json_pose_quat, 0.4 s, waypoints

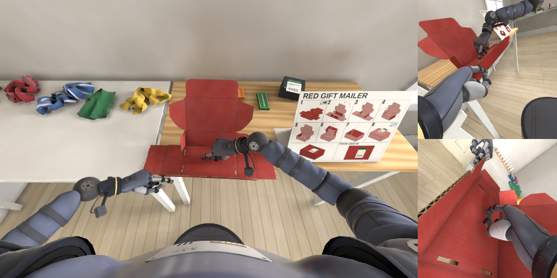R 461 -39 803, 21 13 -97, 10 98 15, 0, tips 33 77 95, 29 110 121, 5 40 64, -10 37 59, -22 37 54. L 307 197 813, -11 -48 -87, -63 71 -31, 0, tips 33 -78 95, 28 -110 121, 5 -40 64, -10 -38 58, -22 -37 54. Base. Head 0 55. Camera 121 0 1431, 57 0 -82, 0 -100 0
{"right": {"position": [0.461, -0.039, 0.803], "rotation": [0.100, 0.059, 0.991, 0.071], "gripper": 0.000, "thumb": [0.033, 0.077, 0.095], "index": [0.029, 0.110, 0.121], "middle": [0.005, 0.040, 0.064], "ring": [-0.010, 0.037, 0.059], "little": [-0.022, 0.037, 0.054]}, "left": {"position": [0.307, 0.197, 0.813], "rotation": [0.135, 0.311, -0.916, 0.215], "gripper": 0.000, "thumb": [0.033, -0.078, 0.095], "index": [0.028, -0.110, 0.121], "middle": [0.005, -0.040, 0.064], "ring": [-0.010, -0.038, 0.058], "little": [-0.022, -0.037, 0.054]}, "base": [0.000, 0.000, 0.000], "head": [0.000, 0.959]}

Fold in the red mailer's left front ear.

{"right": {"position": [0.457, -0.041, 0.791], "rotation": [0.098, 0.048, 0.993, 0.046], "index": [0.033, 0.095, 0.126], "little": [-0.022, 0.038, 0.055]}, "left": {"position": [0.325, 0.224, 0.808], "rotation": [0.000, 0.267, -0.950, 0.164], "ring": [-0.010, -0.037, 0.059], "little": [-0.022, -0.037, 0.055]}, "head": [-0.001, 0.959]}
